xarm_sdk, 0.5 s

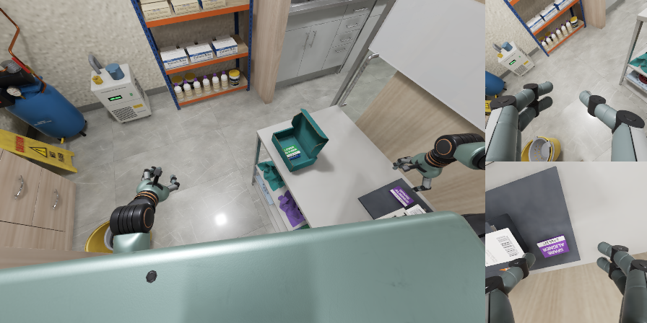R 328 -698 161, 0 -18 -98, 100 5 -1, 85, tips 0 -52 145, 12 51 147, -12 51 147. L 420 236 231, 79 0 -61, -31 -86 -39, 36, tips 0 27 145, 12 -26 146, -12 -26 146. Base. Head -7 60. Camera 117 -10 805, 49 -6 -87, -12 -99 0
right.set_servo_cartesian([328.1, -698.1, 160.5, -179.6, 10.6, 93.0])
right.set_gripper_position(575)
right.move_thumb(0.0, -51.7, 145.2)
right.move_index(11.5, 50.6, 146.7)
right.move_middle(-11.5, 50.9, 146.7)
left.set_servo_cartesian([419.7, 236.4, 231.2, -147.2, -43.1, -43.5])
left.set_gripper_position(240)
left.move_thumb(0.0, 26.9, 145.1)
left.move_index(11.5, -25.6, 146.3)
left.move_middle(-11.5, -26.2, 146.4)
base.move(0.0, 0.0, 0.0)
head.move(-6.9, 60.3)

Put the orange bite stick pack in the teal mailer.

right.set_servo_cartesian([305.2, -767.4, 166.9, -180.1, 11.9, 83.8])
right.set_gripper_position(578)
right.move_thumb(0.0, -51.9, 145.2)
right.move_index(11.5, 51.4, 146.6)
right.move_middle(-11.5, 50.6, 146.6)
left.set_servo_cartesian([419.5, 236.1, 231.4, -147.2, -43.1, -43.5])
left.set_gripper_position(238)
left.move_thumb(0.0, 26.9, 145.0)
left.move_index(11.5, -25.7, 146.2)
left.move_middle(-11.5, -26.2, 146.3)
